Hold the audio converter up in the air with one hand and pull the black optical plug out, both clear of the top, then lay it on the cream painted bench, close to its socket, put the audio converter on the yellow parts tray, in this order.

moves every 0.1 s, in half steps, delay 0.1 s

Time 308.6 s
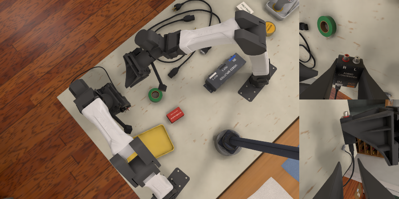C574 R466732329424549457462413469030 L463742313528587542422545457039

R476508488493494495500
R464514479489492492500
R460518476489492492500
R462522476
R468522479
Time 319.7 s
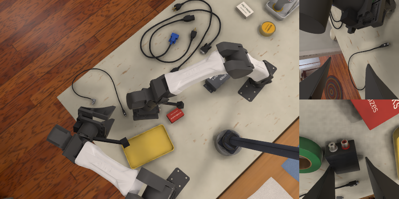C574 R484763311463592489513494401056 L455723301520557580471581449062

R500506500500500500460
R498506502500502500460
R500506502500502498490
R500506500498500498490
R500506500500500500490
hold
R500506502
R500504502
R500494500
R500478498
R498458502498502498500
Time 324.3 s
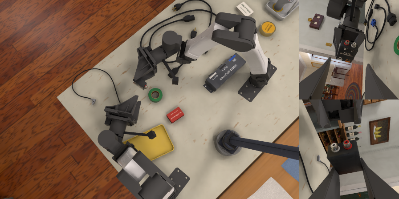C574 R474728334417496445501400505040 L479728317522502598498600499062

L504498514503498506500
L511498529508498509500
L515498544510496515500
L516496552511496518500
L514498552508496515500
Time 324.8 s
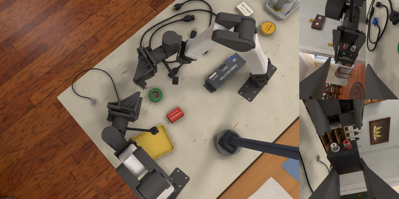C574 R474728334417497445501400505040 L481728322520499598493600502062

L510500547506498509500
L506502539
L505502532500500502500
L503500522
hold
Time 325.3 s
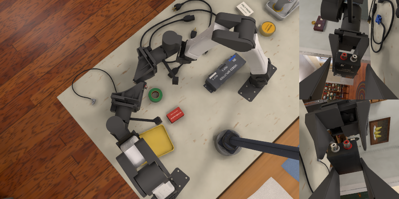C574 R474728334417497445501400505040 L482728330519497598488599505062

hold
hold
L503498504500504500460
L505496505502506500460
L507496505502506500460
hold
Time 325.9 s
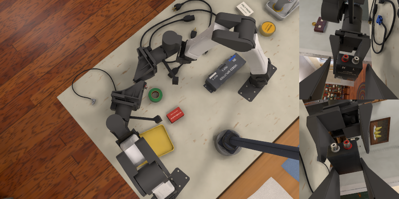C574 R474728334417497445501400505040 L483727331521497598487599506062

hold
hold
L502500502500500500460
R500498502498502500520
hold
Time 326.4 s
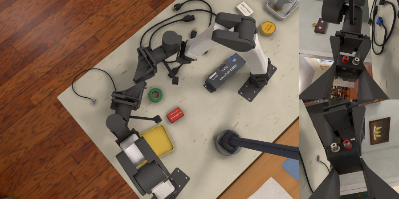C574 R474728334417497445501400505040 L483727331521496598488599506039

L502500502
R501498504500500502500
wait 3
R509498509
R523498517
R536500525
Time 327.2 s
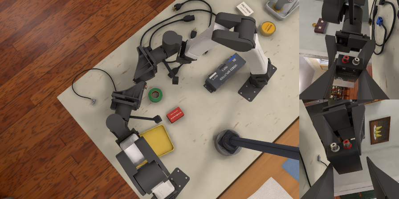C574 R475728334417496445501400505060 L483727331521497598488599506039

R546496531
R546490549 L501502496496498501500
R543484566 L502506488488496502500
R530482570 L504510473477492506500
R515484558 L504514461469488509500
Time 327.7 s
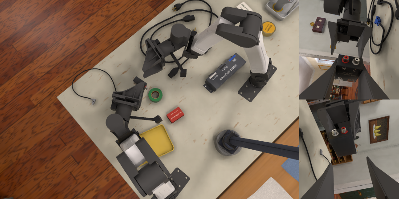C574 R483728343417497445501400505060 L483728331520500598488599503039

R506488538 L501518453465486512500
L498526450461484512500
L500526447459484513500
L501526445459484513500
L497524446459484513500
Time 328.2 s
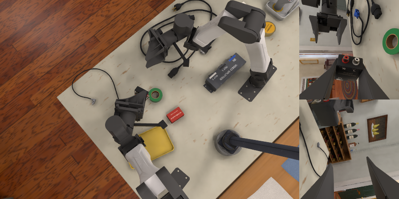C574 R485727350417496445501400505060 L484732322510527596483595475039

L495520446461484512500
L494516448462484514500
L496514450462484514500
L498512450462486514500
L498512450464486514500
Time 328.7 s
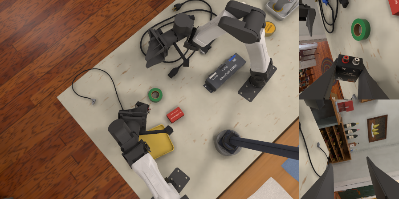C574 R485727350417496445501400505060 L483739309495557582481580443039

L498512452463486512500
L498514452461484512500
L500512451462484514500
L498512452462484514500
L498510452461486512500
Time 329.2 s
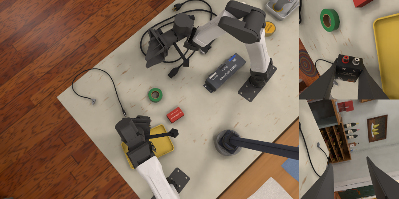C574 R485727350417496445501400505060 L484744298481578559484557419039

L494510450463486512500
L496512450463484512500
R500496502 L498514448461484512500
L498516450461484512500
L496518450461484512500
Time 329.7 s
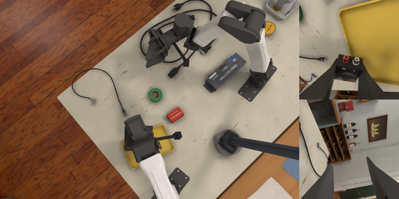C574 R485726351417496445501400505060 L484748286470590530491529405039

L497532454463486512500
L497546458467488511500
L498552472477492510500
L497554482
L497546492
